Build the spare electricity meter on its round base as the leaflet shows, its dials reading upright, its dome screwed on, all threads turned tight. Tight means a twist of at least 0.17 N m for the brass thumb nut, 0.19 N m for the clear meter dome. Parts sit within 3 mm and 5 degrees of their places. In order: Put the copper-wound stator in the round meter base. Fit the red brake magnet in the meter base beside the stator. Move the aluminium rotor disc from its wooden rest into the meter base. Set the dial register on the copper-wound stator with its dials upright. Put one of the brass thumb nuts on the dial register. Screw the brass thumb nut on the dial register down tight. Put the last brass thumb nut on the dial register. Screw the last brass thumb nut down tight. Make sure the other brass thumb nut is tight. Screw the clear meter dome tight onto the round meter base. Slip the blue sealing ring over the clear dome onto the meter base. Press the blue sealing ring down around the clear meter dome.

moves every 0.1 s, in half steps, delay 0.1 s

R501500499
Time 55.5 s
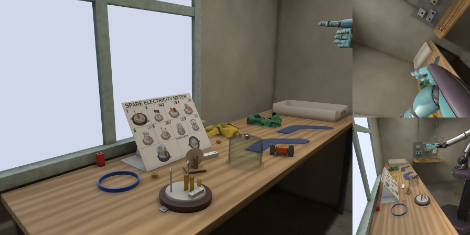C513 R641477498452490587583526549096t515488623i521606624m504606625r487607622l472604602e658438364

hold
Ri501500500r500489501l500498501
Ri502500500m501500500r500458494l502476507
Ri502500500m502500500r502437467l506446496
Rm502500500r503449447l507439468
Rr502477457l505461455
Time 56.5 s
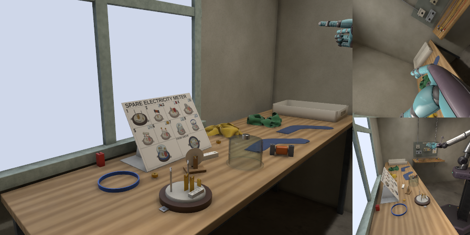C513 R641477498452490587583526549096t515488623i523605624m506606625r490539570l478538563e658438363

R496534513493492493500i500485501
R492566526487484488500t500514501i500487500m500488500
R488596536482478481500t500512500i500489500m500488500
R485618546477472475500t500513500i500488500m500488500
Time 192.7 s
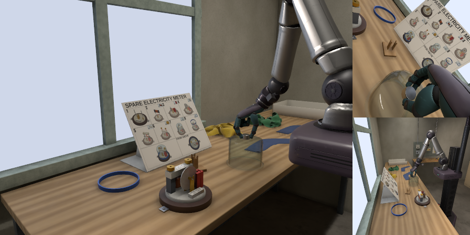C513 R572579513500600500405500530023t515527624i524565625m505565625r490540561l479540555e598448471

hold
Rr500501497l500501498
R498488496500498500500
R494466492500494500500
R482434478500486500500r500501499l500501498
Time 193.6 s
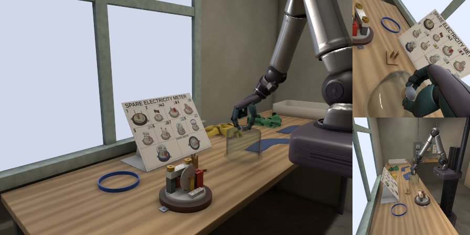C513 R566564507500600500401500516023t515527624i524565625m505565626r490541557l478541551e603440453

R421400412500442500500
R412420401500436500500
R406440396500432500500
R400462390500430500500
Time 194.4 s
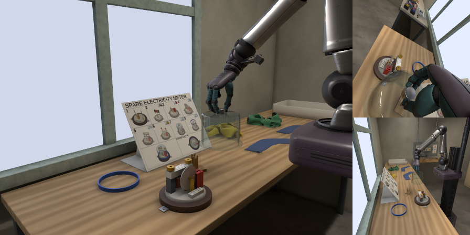C513 R536545474500600501416501446023t515527624i524565625m506565625r490542556l478541551e603438443

R398500386499426501500
R400500387499428501500
R403502390499430501500t501527491r500501499
R416508405499440501500
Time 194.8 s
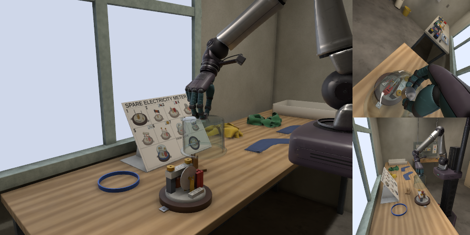C513 R519545456500600500446500416023t515527624i524565625m506565625r490542556l478541551e590442447

R437516427499454501500
R462516453500470500500
R481510477
hold
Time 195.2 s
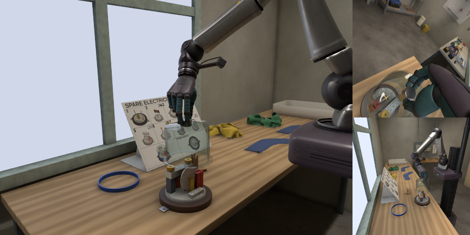C513 R508548445501600500469500405023t515527624i524565625m506565625r490543556l478541551e581446448

hold
R503498500
hold
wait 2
R504496501
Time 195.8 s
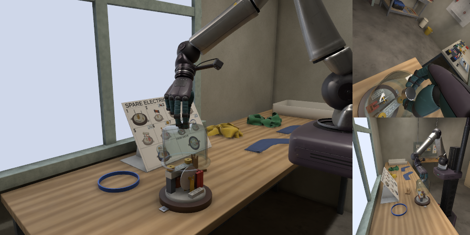C513 R507548444501600500470500405023t515527624i524565625m506565625r490543556l478541551e580446448

R506496503
hold
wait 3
R503500500499500504500
R504502498497500506500
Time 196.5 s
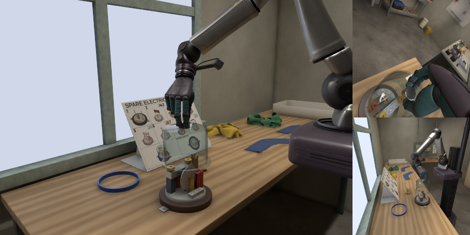C513 R508548444501600500470500405023t515527624i524565625m506565625r490543556l478541551e581446448

hold
hold
hold
hold
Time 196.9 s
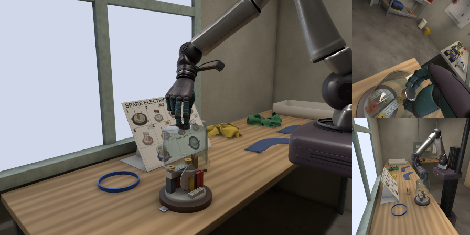C513 R508548444498600499470498405023t515527624i524565625m506565625r490543556l478541551e581446449

R503500500501502501500
R501504501
R503514500
R503526500
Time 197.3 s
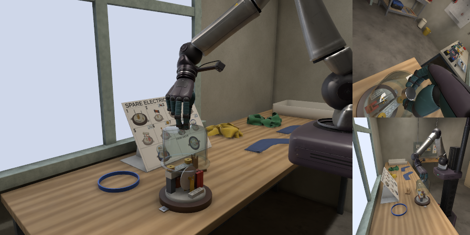C513 R507549444498600500469499405023t515527624i524565625m506565625r490543556l478541551e581446449

R503544500
R503556500
R504566501e470524526
R504568501
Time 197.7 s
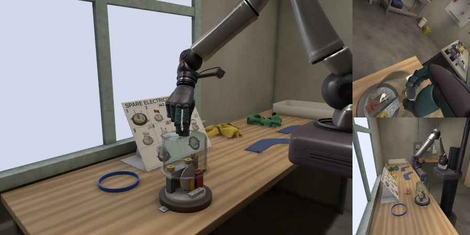C513 R507557444498600499469499405023t515527624i524565625m506565625r490543556l478541551e577449451

R504562501
R503552500
R503534500
hold
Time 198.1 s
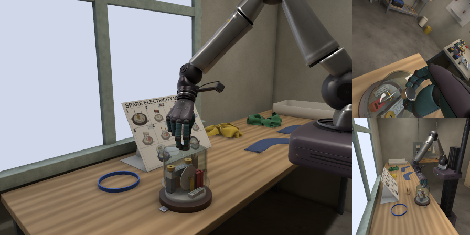C513 R508567444498600499469499405023t515527624i524565625m506565625r490543556l478541551e572453455

hold
hold
hold
R504510498499498501500
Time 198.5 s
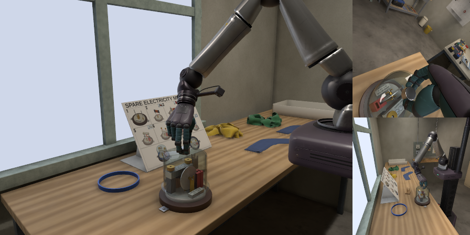C513 R508568444498600500469499405023t515527624i524565625m506565625r490543556l478541551e572453455

R504522498
R504528498
R503524500
R503514500
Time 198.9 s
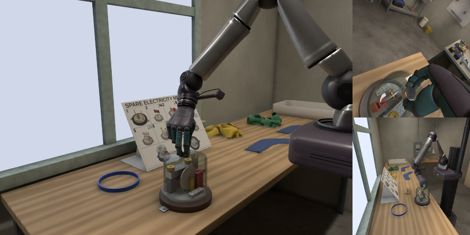C513 R508572444498600499470498405023t515527624i524565625m506565625r490543556l478541551e570455456

R503506500501504501500
R504502498500528500500
R503500497500556500500
R501500499500578500500
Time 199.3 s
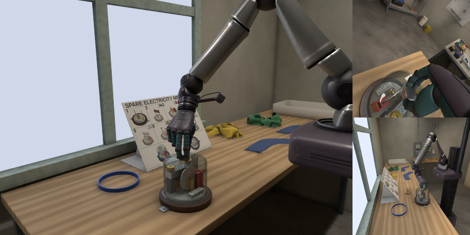C513 R508573444497600499463498407023t513526624i524564625m506565625r490543556l478541551e571454456

R501500499500588500500t505527490
R501500499501588501500
R501500499501586501500e537476496
R501500499500578500500
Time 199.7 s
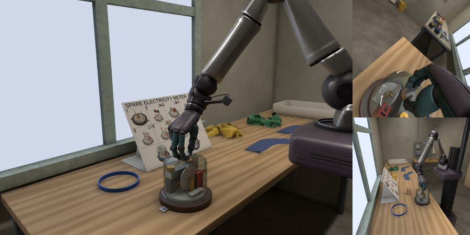C513 R507573444497600501425498434023t514526624i524564625m506565625r490543556l478541551e577449453

R503498500500570500500
R503500500500564500500e512488476
R504500498500562500500
R504500498500562500500
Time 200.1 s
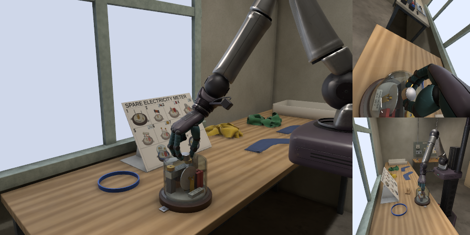C513 R507573444498600502405498469023t514526624i524564625m506565625r490543556l478541551e580447451

R504500498500564500500
R503500500500566500500t506527491
R503500500500568500500
R503500500503570500500
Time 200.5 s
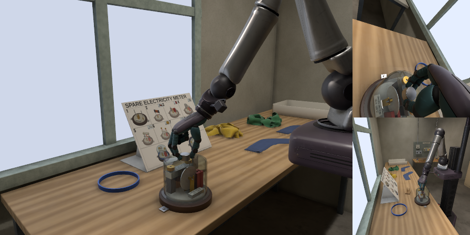C513 R507574444499600502400499504023t513527624i524564625m506566625r490543556l478541551e578446431

R503500500503572500500
R503500500503572500500
R503500500501574501500
R503500500501574501500
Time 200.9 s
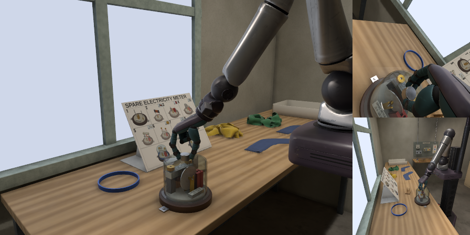C513 R507574444500600502410499543023t514527624i524565625m506566625r490543556l478541551e577450406

R501500499501572501500
R501498499501570501500e506578371
R501498499501570501500
R501498499503568500500
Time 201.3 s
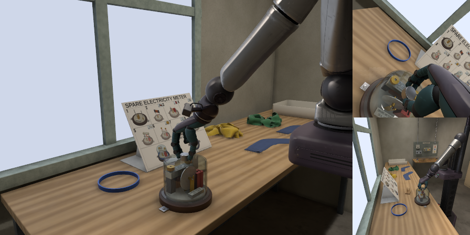C513 R507574444501600502434499575023t515527624i524565625m506566625r490543556l478541551e578462384

R501498499501568499500
R501498499501566499500
R500498500500566500500
R500500500500564500500
